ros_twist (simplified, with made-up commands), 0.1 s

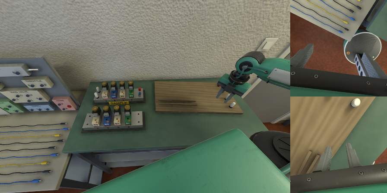R 344 -538 111, -1 0 -100, -94 -35 2, 32. L 382 447 290, 0 0 -100, 0 -100 0, 110. Base. Head -20 49. Camera 126 -27 558, 62 -23 -75, -34 -94 0

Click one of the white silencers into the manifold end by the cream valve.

right_twist: {linear: {x: -0.054, y: -0.230, z: -0.045}, angular: {x: 0.02, y: 0.00, z: 0.59}}
right_gripper: {position: 0.032}
left_twist: {linear: {x: 0.000, y: 0.000, z: 0.000}, angular: {x: 0.00, y: 0.00, z: 0.00}}
left_gripper: {position: 0.110}
cmd_vel: {linear: {x: 0.000, y: 0.000}, angular: {z: 0.00}}
head: {pan: 0.00, tilt: 0.00}
